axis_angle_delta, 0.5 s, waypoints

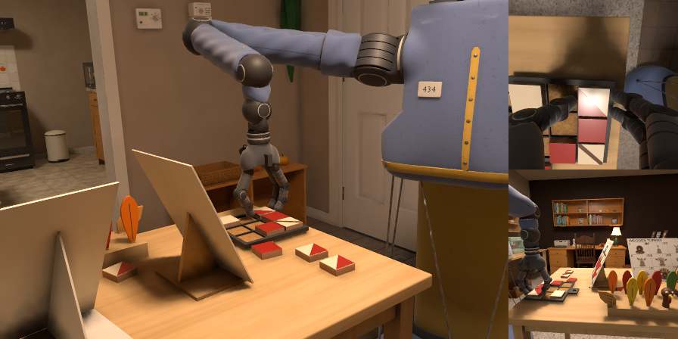R 479 -382 37, -1 1 -100, -94 34 2, 57, tips 0 -39 177, 15 40 178, -15 40 178. Camera 1443 356 435, -76 -60 -23, -61 79 -4

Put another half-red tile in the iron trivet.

position: 1.4 2.5 3.8; rotation: -0.04 -1.00 0.00 0.1; gripper: 6.3; thumb: 0.0 -0.4 0.0; index: 0.0 0.3 0.0; middle: 0.0 0.2 0.0
